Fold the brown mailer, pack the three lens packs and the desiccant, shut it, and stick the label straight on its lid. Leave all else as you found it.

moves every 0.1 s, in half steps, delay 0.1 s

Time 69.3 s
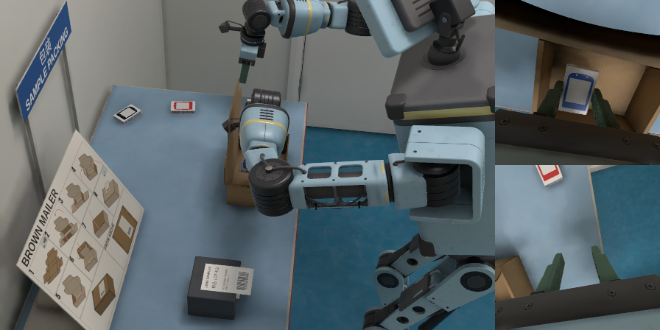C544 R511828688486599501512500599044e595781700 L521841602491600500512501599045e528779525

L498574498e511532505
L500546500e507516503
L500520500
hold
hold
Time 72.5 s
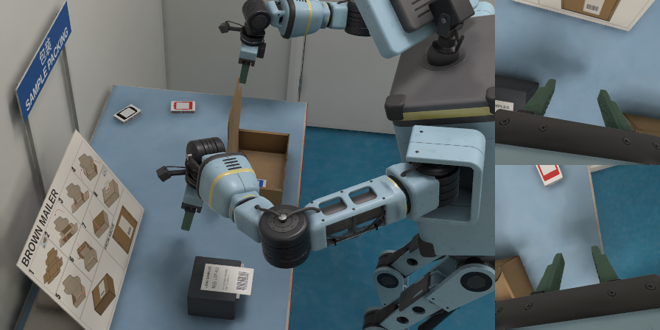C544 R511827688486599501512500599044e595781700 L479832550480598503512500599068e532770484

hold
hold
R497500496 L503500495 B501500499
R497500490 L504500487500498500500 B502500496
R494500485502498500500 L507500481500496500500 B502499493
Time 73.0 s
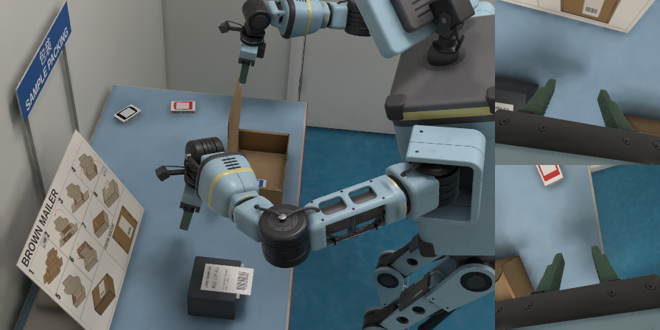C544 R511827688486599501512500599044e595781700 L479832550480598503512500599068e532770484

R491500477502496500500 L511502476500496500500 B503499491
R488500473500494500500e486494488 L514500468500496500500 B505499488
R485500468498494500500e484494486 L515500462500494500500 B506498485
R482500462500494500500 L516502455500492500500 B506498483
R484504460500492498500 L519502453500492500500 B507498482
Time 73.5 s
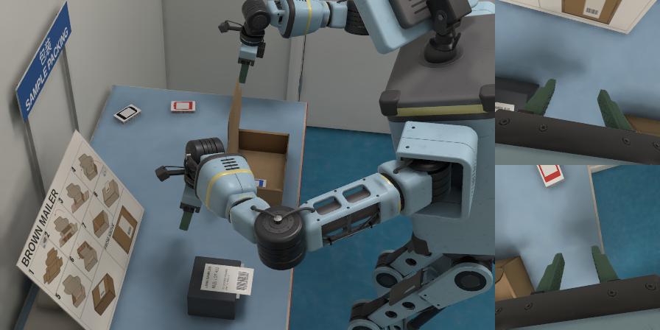C544 R511827687486599502512500599044e595780700 L479832550479598503512500599068e530770482

R483500454500492500500 L521498447500492500500 B508498481
R481500452500492500500 L522500442500492500500 B508497479
R479502451500490500500 L524502442500492500500 B508497478
R478500449500490500500 L526500440500490500500 B508498477
R478498449500490500500 L525500438500490500500 B509498477
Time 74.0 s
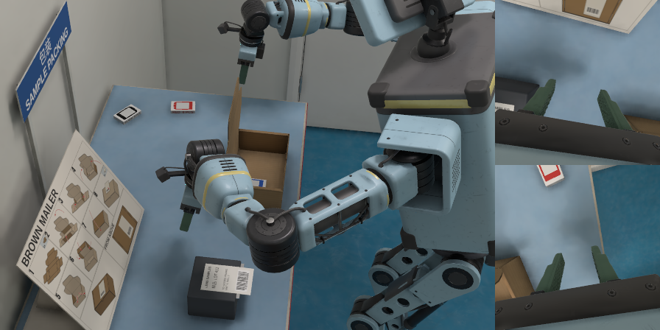C544 R511828687486599502511500599044e594781700 L480832549479598503512500599068e527769480

R478498447500490500500 L523500438500490500500 B509497477
R478500449500490500500 L522500442500492498500 B509497477
R481502452500492500500 L524500444500492498500 B508497478
R482500456500492500500e479494481 L523500446500492500500 B508498479
R484500456500492500500 L521502448500492500500 B507498481
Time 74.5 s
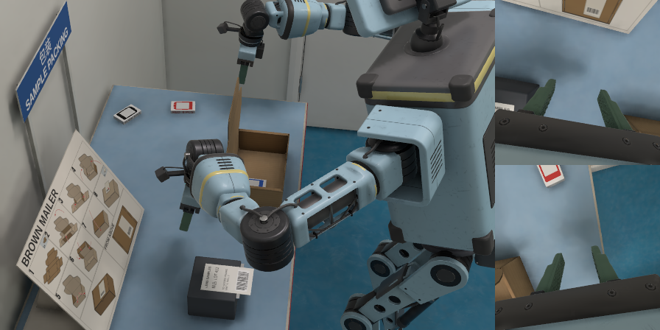C544 R510827687486599502511500599044e594781699 L479832549479598503511500599068e523767479

R484500460500494500500 L517502453500492500500 B507498483
R485500466500494500500 L516500459498494500500 B506498485
R488500471500494500500 L515500465498494500500 B505499487
R490500475500496500500 L512500470 B504499489
R493500481500496500500 L509500477502496500500 B503499491
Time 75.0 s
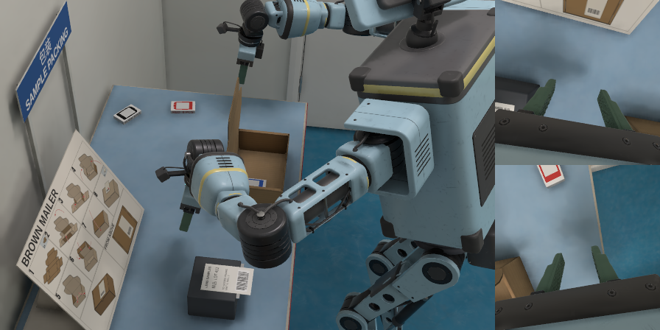C544 R510827687487599502511500599044e594781699 L479832549479598502511500599068e522765479

R494498489 L506500485 B502499494
R497500494
hold
hold
hold
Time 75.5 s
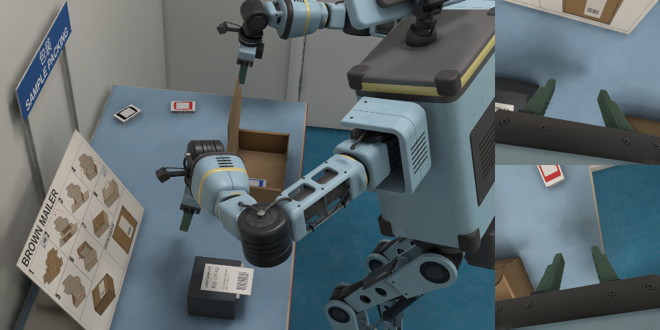C544 R510827687487599502511500599044e594781699 L479832549479598503511500599068e522764479

L500500500
hold
hold
L464502531501500508514
L429504565502500516500
L417504581501500518500
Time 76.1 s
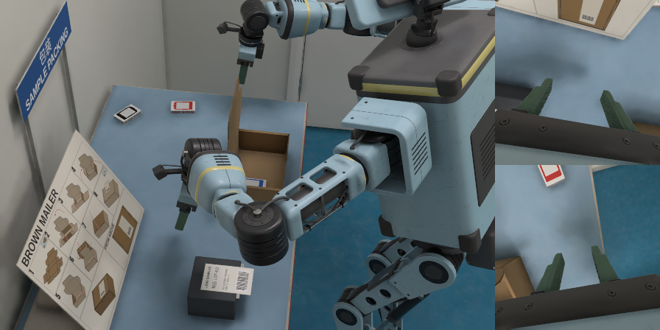C544 R510827687486599502511500599044e594781699 L474832554475597504511499599082e520765481

L419504582501500518500
L430504587503498518500e453520580
L439504594505496518500e457518583
L448504600507492517500e460520589
L455508606506490515500e467522594
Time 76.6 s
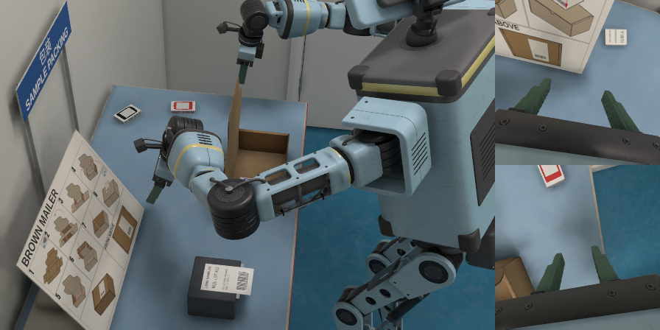C544 R510827687487599502511500599044e594781699 L455834577460592505509499600082e507771502

L454508602504492516500e474520597
L446508589504492514500e479516594
L430514561501492508500e486514587
L412514535497492505500e492510582
L407514515496494503500e495506578
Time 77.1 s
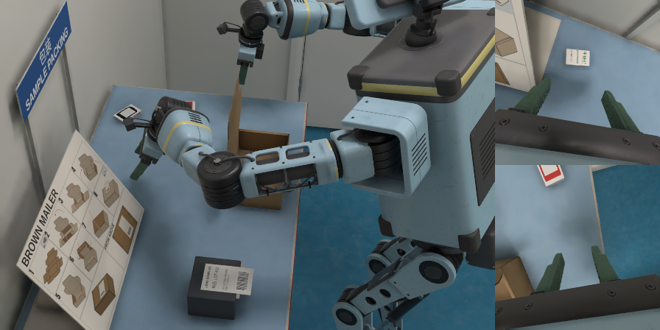C544 R510827687487599502511500599044e594781699 L440837600451587504501497600082e501776527

L412518507496496503500e499506579
L430508504496496503500
L466504501
L492502499
hold
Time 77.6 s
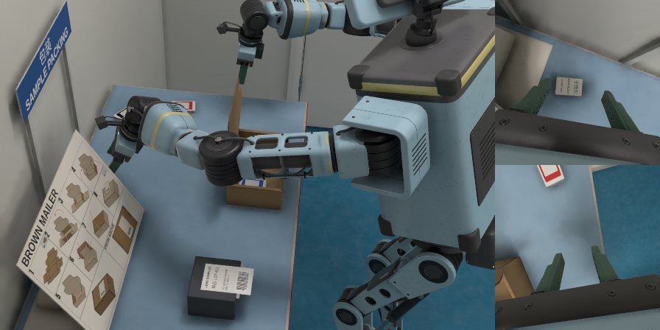C544 R510828687487599502511500599044e594781699 L424840602451587499498500600082e501777545

hold
hold
L495532495500492500500
L494562489500484500500
L497568490500484500500
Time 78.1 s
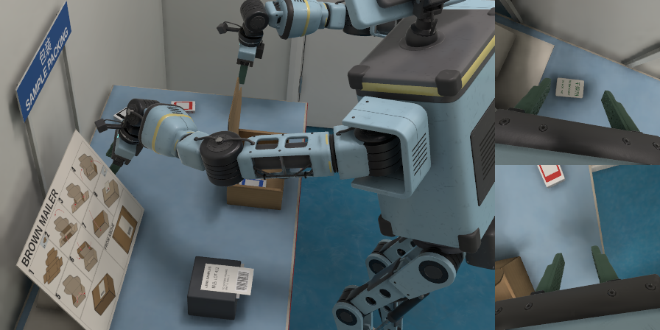C544 R510827687487599502511500599044e594781699 L423844601450587497494500600082e501778546

L495552497500490500500
L500544498
L500536500
L500522500
hold
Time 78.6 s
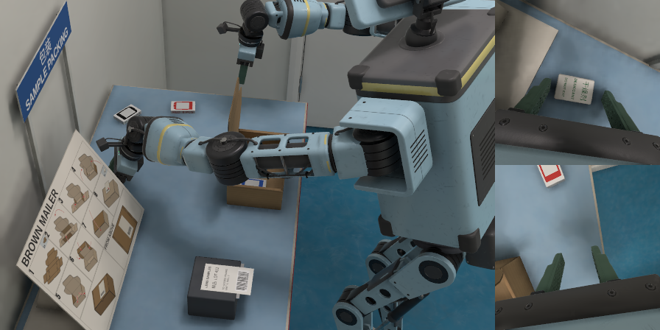C544 R510827687487599502511500599044e594781699 L422857600451587494488500599082e505785554

hold
L496502499
L492506497
hold
hold
hold
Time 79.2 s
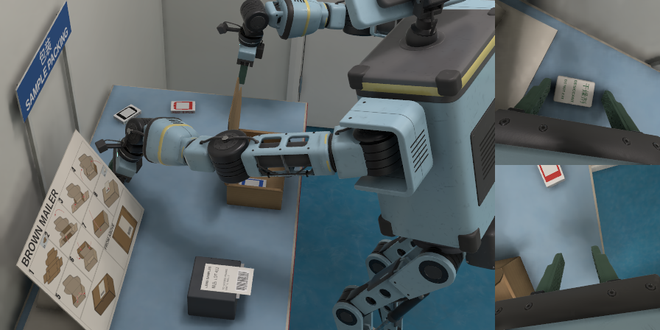C544 R510827687487599502511500599044e594781699 L422858600451587494488500599082e505786557

L498502500500500502474
hold
hold
L500502500502500500500
hold
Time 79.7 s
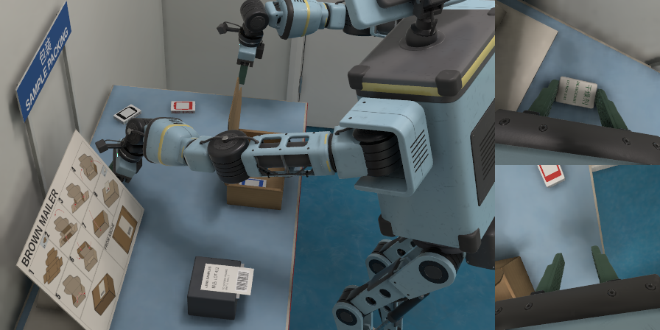C544 R510827687487599502511500599044e594781699 L421858599450586494488500599059e505786557

hold
L500486502500500500496
L500454502
L498426500
L500420498e481458468
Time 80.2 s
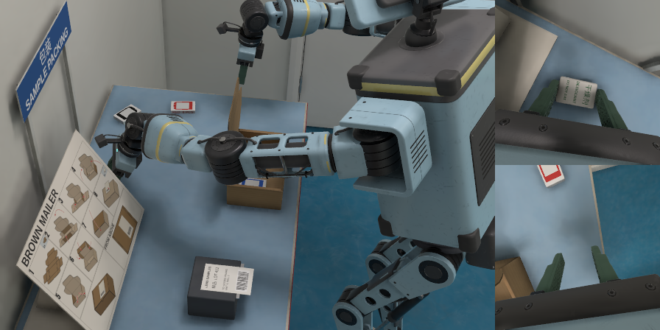C544 R510827687487599502511500599044e594781699 L421851600450586494488500599059e504784554

L500424500e484458474
L500424500
L500442500
L500472500
L500496500
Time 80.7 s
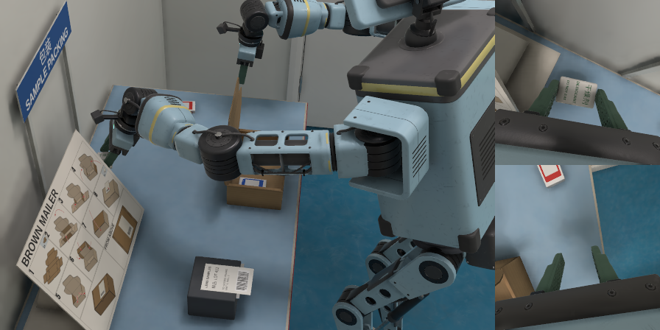C544 R510827687487599502511500599044e594781699 L421833599450586494487500599059e500774547

hold
L500500500
L520496499501504496500
L556492496505508491500
L581488488506510489500
L592486483506512487500
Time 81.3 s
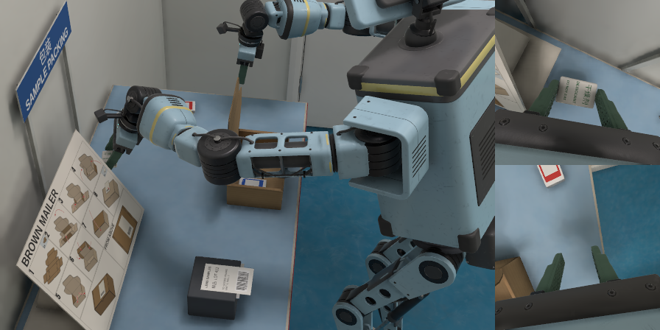C544 R510827687487599502511500599044e594781699 L427832599452588496490499600059e500774541

L591486475506514485500e504486419
L576492455502514484500
L559496433500514484500
L544500415496512486500
L539500405496512486500
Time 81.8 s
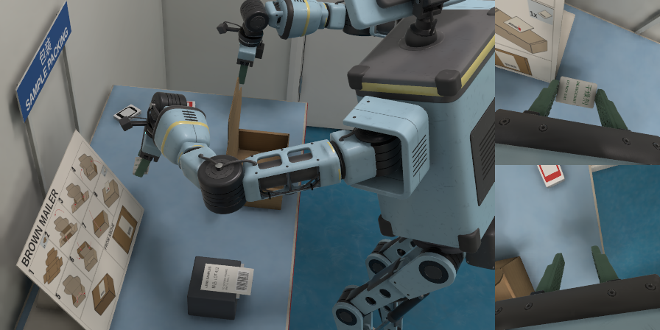C544 R510827687487599502511500599044e594781699 L448829589464593504502496600059e502772517

L541504407496510486500
L549504416494508489500
L562504428495506491500
L572506437497504492500
L583508446499502494500
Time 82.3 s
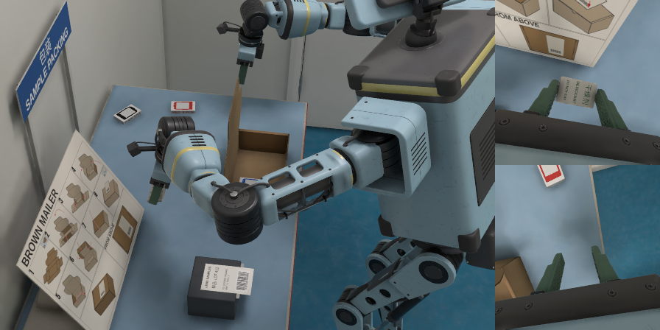C544 R510827687487599502511500599044e594781699 L461830566474596503511500599059e510769496

L590510453499502494500
L593508458499500494500
L582508464499500494500
L547506479
hold
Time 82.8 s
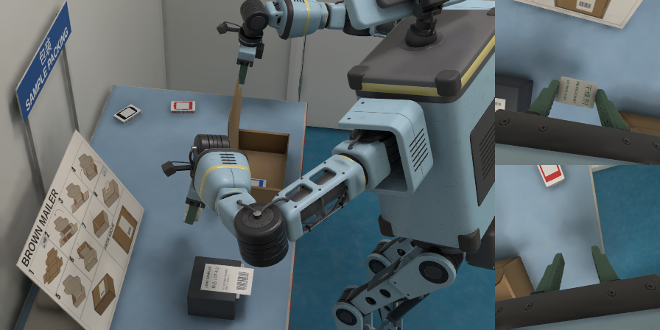C544 R510827687487599502511500599044e594781699 L484831553478598503512500599059e521765480

L500500502
hold
hold
R502500500 L498500500
R502500502 L498500502 B500500502
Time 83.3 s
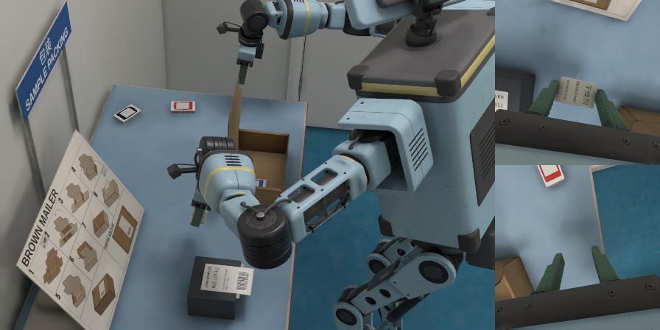C544 R510827687487599502511500599044e594781699 L486832552479598502512500599059e522765479

R503500506500502500500 L497500507 B500499503
R505500505 L497500507500502500500 B500499504
R507500507500502500500 L497500508 B500499505
R509500509500502500500 L497500510500502500500 B500499506
R509500509500504500500 L496500513500504500500 B500499507
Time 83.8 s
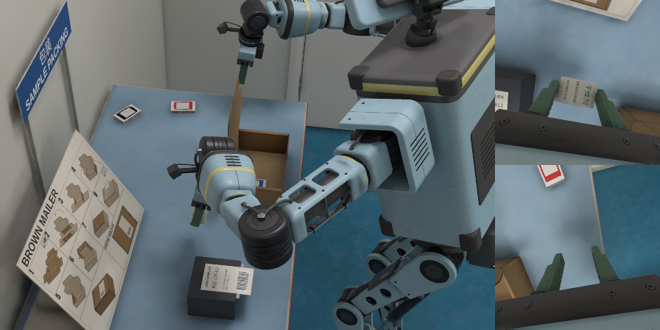C544 R510827687486599502511500599044e594781700 L486832552479598502512500599059e523765479

R510502511 L494500513e491496507 B500499508
R510500511500502500500 L494500515500504500500 B500499509
R512500514500504500500 L492500517500504500500 B500498509
R514500516500506500500 L493500519500504500500 B500498510
R516502516 L493498519500504500500 B500498512
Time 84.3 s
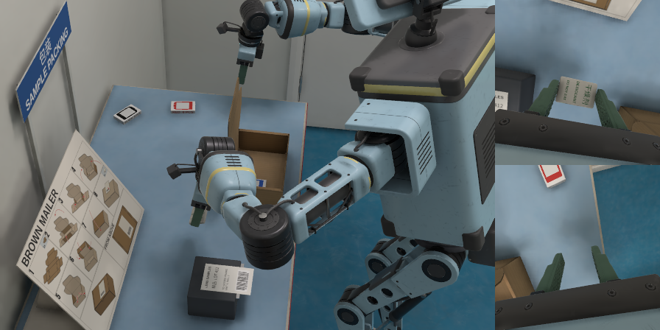C544 R510827687486599502511500599044e593782702 L486832552479598502512500599059e523766479

R516500516500504500500 L493498521500506500500 B500498513
R517500518500506498500 L491500522500506500500 B500498513
R517500520500506500500 L490500526500506500500 B500497514
R519500521500506500500 L490500526500506500500 B500497515
R521500521500506500500 L492500527500506500500 B500497516
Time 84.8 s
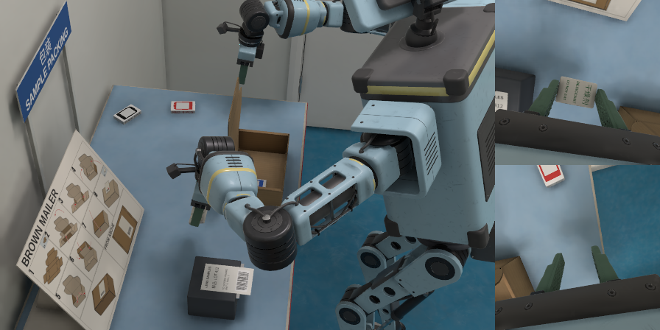C544 R510827687487599502511500599044e592782705 L485832552480598503512500599059e525767480

R521500521500508500500 L490500528500506500500 B500497517
R521500521500508500500 L488500530500508500500 B499497518
R524500525500508500500 L488500532500508502500 B499497518
R526500525500506500500 L488500532500506502500 B500497519
R526500527500508500500 L489498534500508500500 B500497520
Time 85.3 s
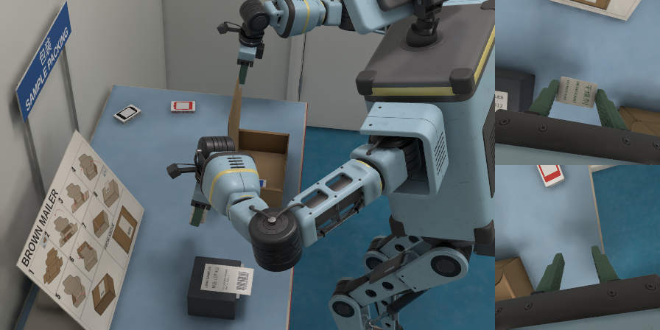C544 R511827687486599502512500599044e592783709 L486832552479598502512500599059e528769481

R524502529500508498500 L487500534500508500500 B500497520
R526500529500508498500 L487500536500508500500 B500496520
R528500528500508500500 L487500536500508500500 B500496521
R528500528500508500500e530496526 L487500538500510500500 B500496522
R529500530500510500500e530494526 L485500538500510500500e478500529 B500496523
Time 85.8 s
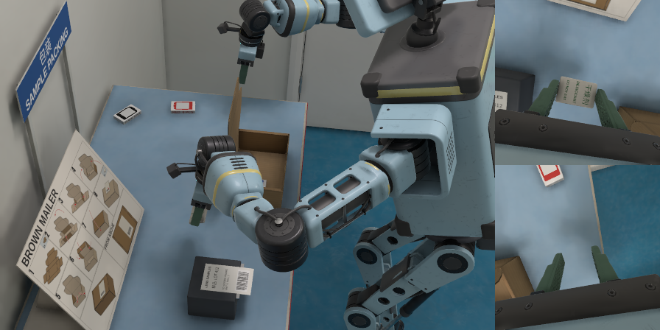C544 R511827688487599502512499599044e590784714 L486832553479598502512500599059e531771483

R529500530500510500500 L485500538500510500500 B500496523
R531500530498510500500 L486498540500508500500 B500496523
R533502532500510500500 L486500540500508500500 B500496524
R531500532500510500500 L484498541500510500500 B500496524
R531500532500510500500 L484500541500510500500 B500496524
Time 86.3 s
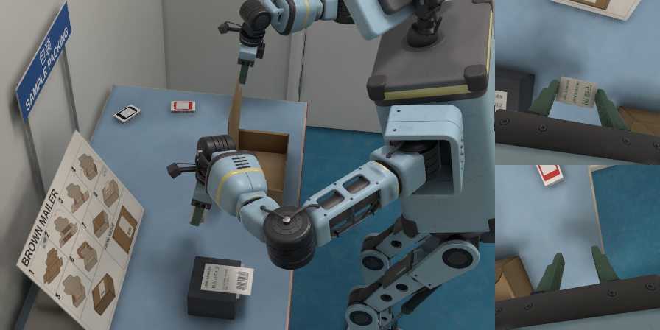C544 R511828688486599502512500599044e588784719 L486832553480598502512500599059e535772485

R531500532500510500500 L486500542500510502500 B500496525
R531500532500510498500 L486500542500510502500 B500496525
R531500532500510498500 L484498543500510500500 B500495525
R533500534500510500500 L484500543500510500500 B500495525
R533500534500510500500 L484500543500510500500 B500496525
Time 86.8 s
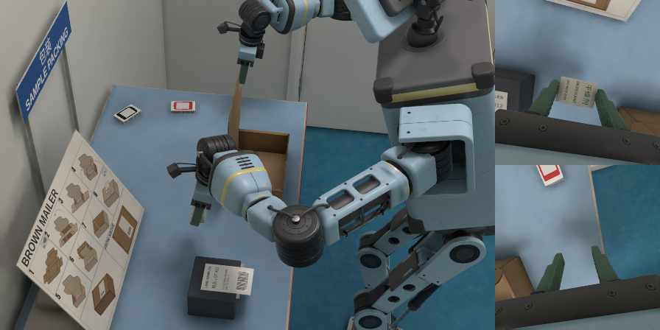C544 R511827688487599502512500599044e585783724 L486832553479598502512500599059e540774488

R533500534500510500500 L486500542500510500500 B500496525
R533500532500510500500 L486500542500510500500e479496533 B500496525
R531500534500510500500 L484500543500510500500e479494533 B500495525
R531500534500510500500 L484498543500510500500 B500495525
R531500532500510500500 L486498542500510500500 B500496525
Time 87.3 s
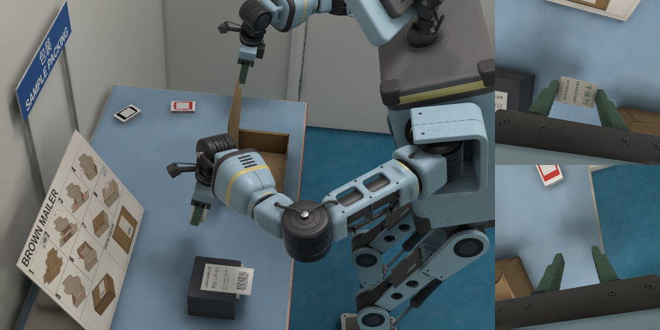C544 R511827688486599502512499599044e583781729 L485832553480598502512500599059e544774491

R531500532500510500500 L486500542500510500500 B500496525
R533500532500510498500 L484502541500510500500 B499496525
R533500532500510498500 L486500540500510502500 B499496524
R531500532500508500500 L486498542500510502500 B500496524
R531500530500508500500 L486500540500510500500 B500496524
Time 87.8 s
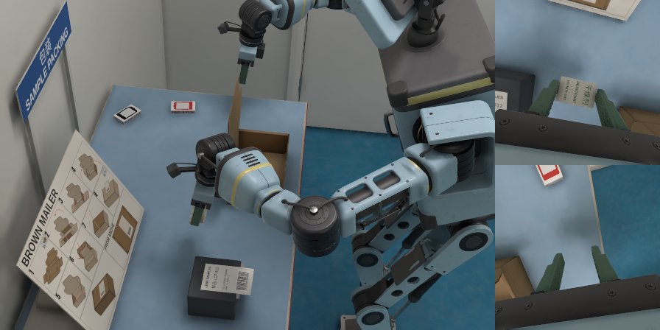C544 R511827688487599502512499599044e581778733 L486832553479598502512500599059e549774495

R529500530500510500500 L485502538500510500500 B500496523
R529500530500510500500 L487500538500508500500 B500496522
R529500530500508500500 L487498538500508500500 B500496522
R529500530500508500500 L487500538500508500500 B500496522
R528500528498510500500 L487500536500510500500e484494531 B500496522
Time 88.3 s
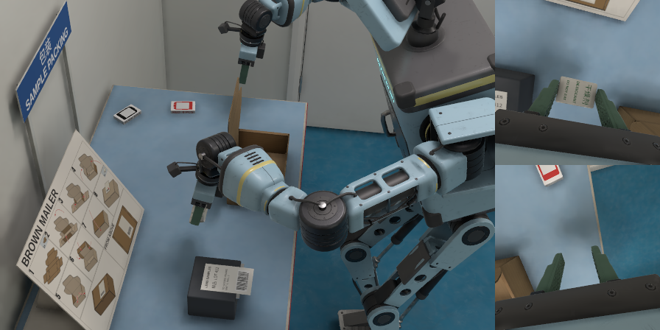C544 R511827688486599502512499599044e578773736 L486832553479598502512500599059e553775499

R526500527500510500500 L487500534500508500500e486492528 B500496521
R524500525500508500500 L486498532500508500500 B500497520
R524500525500506498500 L489500534500508500500 B500497519
R524498525500506500500 L488500532500508500500 B500497518
R524500525500508500500 L488500530500508500500 B500497518
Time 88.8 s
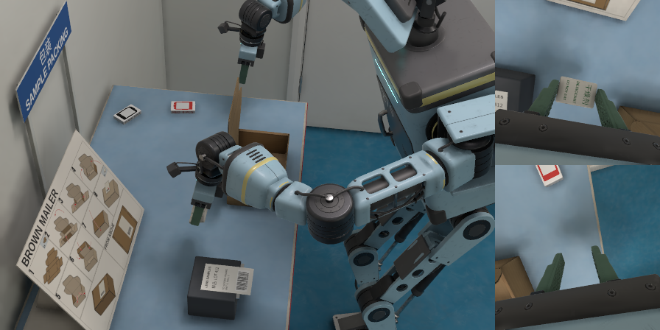C544 R511827688487599502512500599044e576767738 L486832553480598502513500599059e556774503

R524502523500508500500 L488500530500506502500 B500497518
R521500521500506500500 L490500528500506502500 B500497517
R519500521500506500500 L490500526500506500500 B500497515
R519500519500506498500 L491500523500506500500 B500497515
R519500519500506500500 L491500523500506500500 B500497514
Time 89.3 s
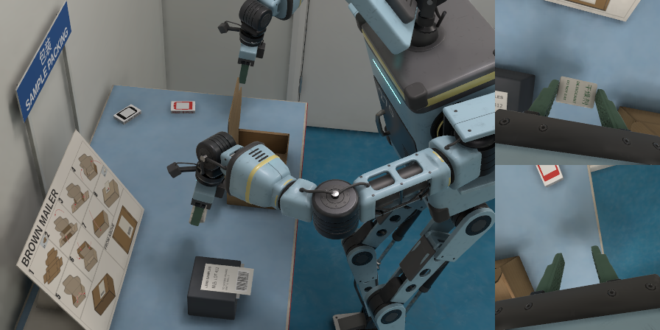C544 R511827688486599502512499599044e574761740 L485832553479598503512500599059e559774507

R517500518500506500500 L491500523500506500500 B500498513
R514500516500506500500 L493500521500504500500 B500498512
R514500514 L493500519500504500500 B500498512
R514500514500504500500 L492498517500504500500 B500498511
R512500514 L494498515500504500500 B500499509
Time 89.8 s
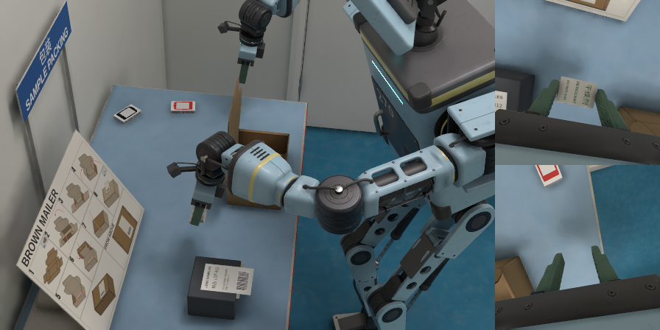C544 R511827688486599502512499599044e572756740 L485832553479598503512500599059e561774510

R512500510500504500500 L496500515500504500500 B500499508
R509498509 L496502513 B500499507
R507498507500502500500 L495500511500502500500 B499498507
R505500507500502500500 L497500508 B500499506
R505500507 L497498508500502500500 B500499504
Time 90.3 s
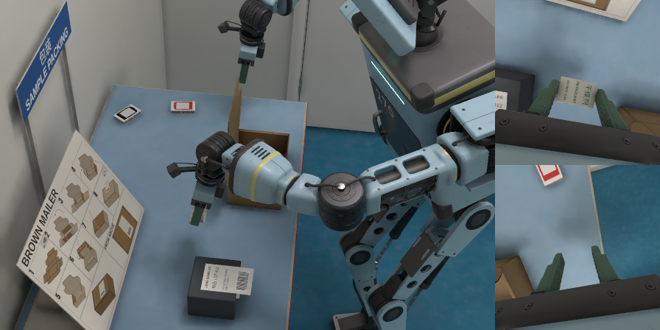C544 R511827688486599502512499599044e571752740 L485832553479598503512500599059e563774512

R505500503500502500500 L497500505 B500499503
R502500502 L498500502 B500500502
R503500504 B500500502
hold
L500500500
